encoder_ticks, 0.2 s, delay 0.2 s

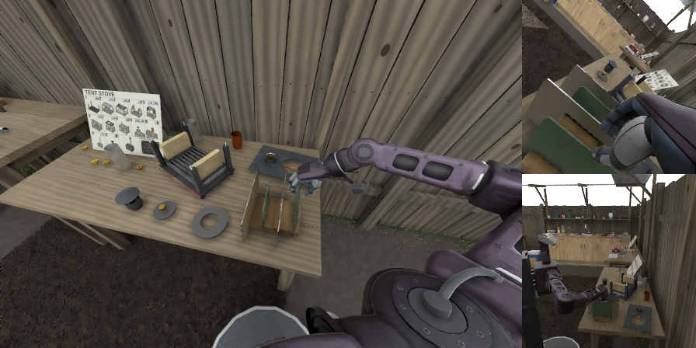R joints 64 92 -73 121 115 -44 -43, 383 -265 895, 8 13 -99, 54 83 15, 23, tips 13 22 105, 20 57 105, 5 57 105, -8 33 55, -18 32 50. Torso joints 585. Base. Head -22 46. Camera 125 -33 1307, 65 -26 -72, -37 -93 0
2771,3097,1222,3420,3361,1552,1564,23,13,22,105,20,57,105,5,57,105,-8,33,55,-18,32,50,585,0,0,2048,1799,2570

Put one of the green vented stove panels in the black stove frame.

2727,3082,1184,3396,3375,1612,1493,22,13,22,105,20,56,106,5,57,105,-9,33,55,-17,32,50,585,0,0,2048,1800,2570
